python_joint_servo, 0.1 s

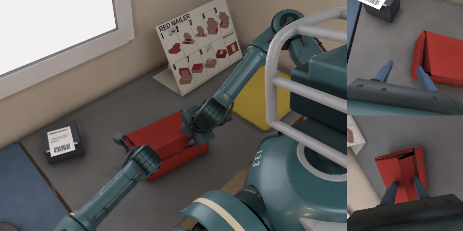R joints 115 12 -117 118 -108 70 24, 427 -21 111, 50 -5 -86, -86 7 -50, 43. L joints 72 58 -83 133 44 -77 73, 444 183 90, 58 -7 -81, -10 -99 2, 64. Torso joints 298. Base. Camera -74 416 836, 57 -44 -69, -61 -79 -1
right.servo_j([2.002, 0.211, -2.047, 2.053, -1.883, 1.226, 0.422])
right.gripper.move(0.043)
left.servo_j([1.263, 1.013, -1.449, 2.317, 0.773, -1.345, 1.268])
left.gripper.move(0.064)
torso.move(0.298)
base.move(0.000, 0.000, 0.000)

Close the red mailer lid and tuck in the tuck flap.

right.servo_j([2.004, 0.167, -2.088, 2.102, -2.034, 1.274, 0.564])
right.gripper.move(0.037)
left.servo_j([1.263, 1.009, -1.453, 2.309, 0.778, -1.346, 1.260])
